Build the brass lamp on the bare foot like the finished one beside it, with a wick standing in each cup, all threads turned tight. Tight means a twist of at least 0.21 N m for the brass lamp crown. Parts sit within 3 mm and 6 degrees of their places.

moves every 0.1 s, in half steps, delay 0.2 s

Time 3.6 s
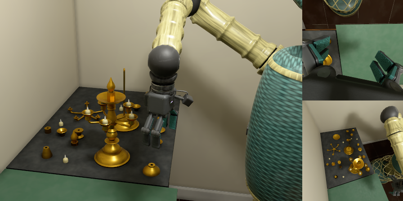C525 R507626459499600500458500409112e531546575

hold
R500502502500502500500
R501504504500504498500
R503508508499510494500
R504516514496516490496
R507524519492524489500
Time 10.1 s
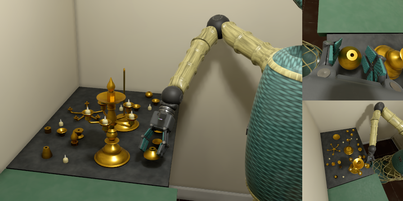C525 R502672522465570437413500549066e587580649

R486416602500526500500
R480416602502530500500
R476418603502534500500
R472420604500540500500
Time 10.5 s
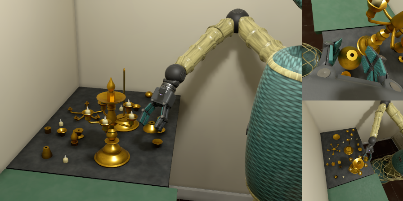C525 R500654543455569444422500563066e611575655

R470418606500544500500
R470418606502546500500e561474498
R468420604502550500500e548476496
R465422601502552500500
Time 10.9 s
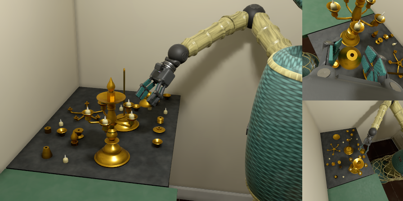C525 R494637566441570459444501583066e627570655

R468430590502550502500
R472436579502546502500
R476448567500538500500
R482458551500530500500
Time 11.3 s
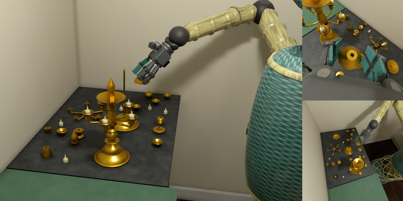C525 R488622587430570484477500597066e632564654

R487472534502520502500
R491480522502514502500
R495488509
hold
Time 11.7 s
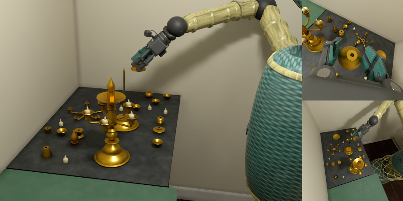C525 R484614597428570497496500600066e632560652

hold
hold
R496498499
R488498500
R474498502
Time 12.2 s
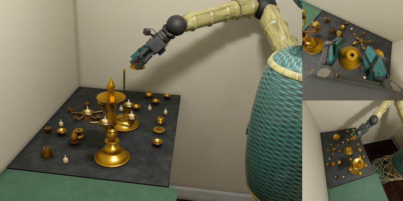C525 R484614598428569499498500600066e631560652

R462498502
R454498501
R452500502
R460502502
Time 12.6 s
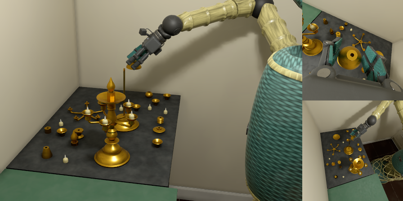C525 R477614599428570499498500600066e624558651

R472502502
R488502500
R496504501
R500506500
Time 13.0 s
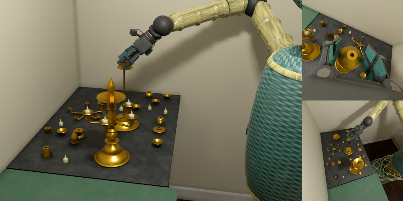C525 R469615599428570499498500600066e618556649

R500508498
R500508498
R500506498
hold
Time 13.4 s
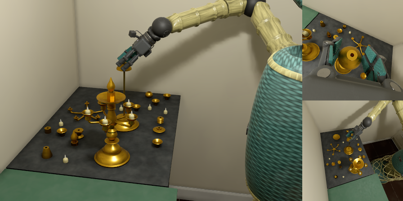C525 R468617599428570499498500600066e617557650

R500500498
hold
hold
hold
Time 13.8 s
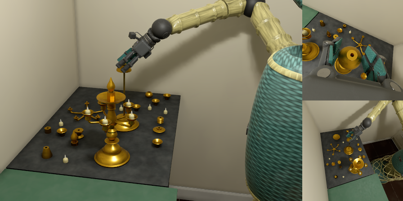C525 R468618599428570499498500600066e617557650

R500502498
R500508498
R502520498
R502532500
R500556500
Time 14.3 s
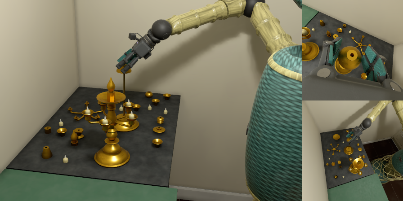C525 R468619599428570499498500600066e617558650

R498576500e483534511
R500568498
R504570497
R502576498
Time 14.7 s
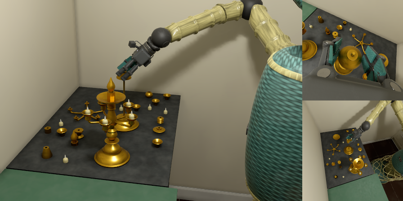C525 R468631600428570499498500600066e614564652

R502580500
R502580500
R504578497
R502576498
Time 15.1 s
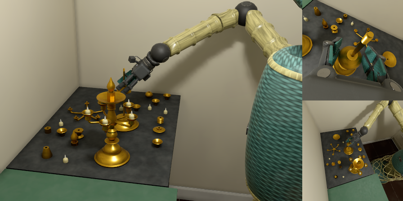C525 R468649600428569499498500600065e609572654

R502574498
R502568498
R504558497
R502544498
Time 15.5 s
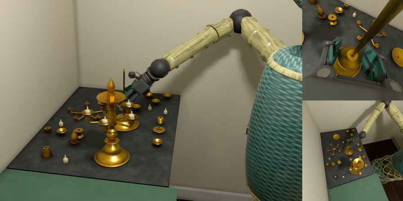C525 R468667599428570499498500600065e605581655

R502532498
R502522498
R502512498500500500517
R502504498
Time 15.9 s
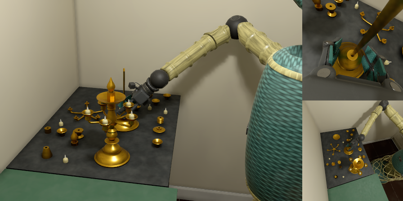C525 R468677599428569499498500600065e603587656

hold
R500502500
hold
hold
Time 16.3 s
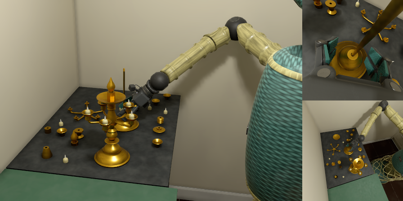C525 R468678599428569499498500600083e603587656

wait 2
R504496499
R508494499
R516488497500502500500
R524484496500506500500
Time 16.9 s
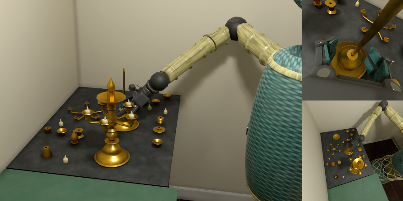C525 R469677599428569499498500600083e604587656

R529480491500512500500e523508506
R532478485500518500500
R539478478500528500500
R544478473500536498497
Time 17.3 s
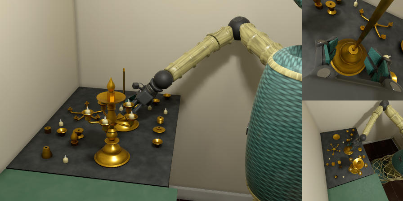C525 R474674598428569504505500600083e609588657

R550486470502546498500
R553494467502552500496
R563502466502558500500
R570508469502560500500
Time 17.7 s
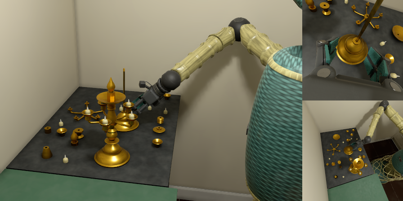C525 R485670592433570524534500594079e603589656

R573514472502556500500
R573516476502550498500
R566518483502542498500
R555516487502536498500
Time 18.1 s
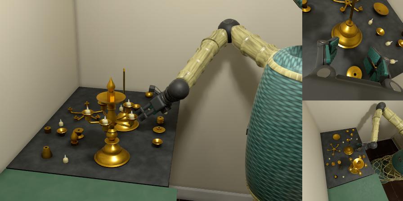C525 R500672586448569550569501572079e590591652

R541512489500528498500
R529508491500518500500
R515506496500510500500
hold
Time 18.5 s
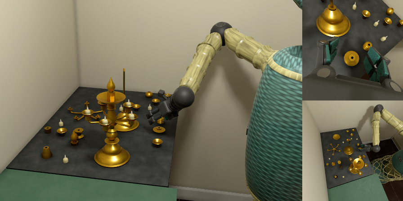C525 R511675584461570560584501554079e584594650

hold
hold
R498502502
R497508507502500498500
